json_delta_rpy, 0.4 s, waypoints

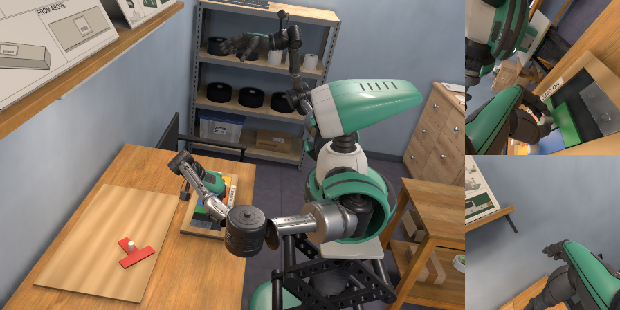R 457 -292 1324, 67 56 -49, 69 -72 11, 96, tips 15 -12 123, 21 106 124, 4 106 125, -13 107 122, -28 104 102. L 446 14 901, 3 -37 -93, 99 15 -2, 9, tips 14 -32 125, 23 -57 126, 6 -56 125, -10 -42 58, -21 -41 53. Base. Camera 370 979 1684, 3 -85 -52, -99 -10 12

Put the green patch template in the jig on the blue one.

{"right": {"position": {"x": 0.0, "y": 0.1, "z": 0.1}}, "left": {"position": {"x": -0.4, "y": -1.6, "z": -3.3}, "rotation": {"roll": 0.0, "pitch": -0.1, "yaw": 0.0}, "grip": 0.00, "thumb": {"thumb_x": 1.1, "thumb_y": -6.5, "thumb_z": -1.4}, "index": {"index_x": -0.9, "index_y": 4.1, "index_z": -1.9}, "middle": {"middle_x": -0.1, "middle_y": 2.1, "middle_z": -0.8}, "little": {"little_x": 0.4, "little_y": 0.0, "little_z": -0.4}}, "base": {"forward": 0.0, "left": -0.1, "turn_left": 0.0}}
